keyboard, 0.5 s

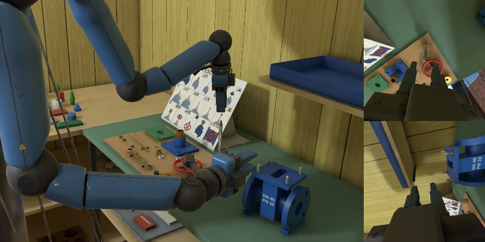R 179 471 934, 69 0 72, 0 100 0, 25. L 146 472 1345, 8 100 3, -21 5 -98, 32. Base. Camera 1497, 1 37 93, 100 -2 0

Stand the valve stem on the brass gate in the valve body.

L> d1 f25 w2 k2 q19 j3 x4
